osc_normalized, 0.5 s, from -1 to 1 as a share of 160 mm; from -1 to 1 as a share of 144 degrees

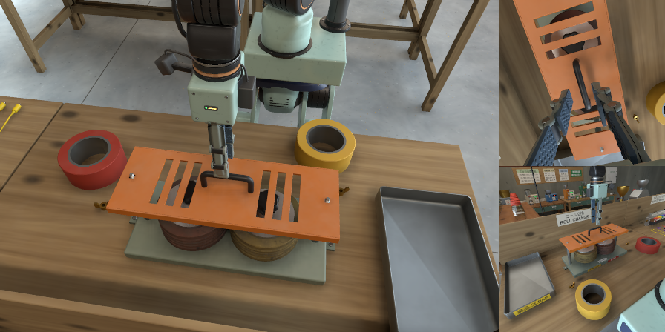R 522 -69 265, 1 0 -100, -100 0 -1, 34. Base. Camera 909 30 729, -63 -9 -77, -15 99 1

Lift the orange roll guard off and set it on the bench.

[-0.001, 0.016, -0.255, 0.000, 0.000, 0.000, 0.51, 0.000, 0.000, 0.000]
